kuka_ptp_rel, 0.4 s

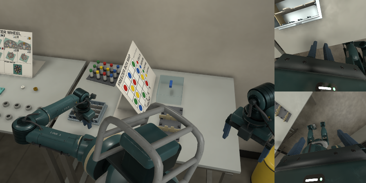R joints 135 33 -83 94 -47 115 -106, 328 -128 447, 0 0 -100, 0 -100 0, 110. L joints 78 126 -90 117 -89 77 -4, 174 564 88, 1 2 -100, 10 -99 -2, 23. Torso joints 408. Base. Camera -228 -261 1122, 50 54 -68, 72 -69 -2

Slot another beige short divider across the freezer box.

R: PTP_REL {A1 -0.36, A2 0.39, A3 -0.11, A4 0.97, A5 -0.18, A6 -0.59, A7 0.23}
L: PTP_REL {A1 1.25, A2 -10.65, A3 0.48, A4 9.00, A5 -3.37, A6 2.01, A7 8.90}
L: GRIP(26.6)
SET_torso({t1 4.7})
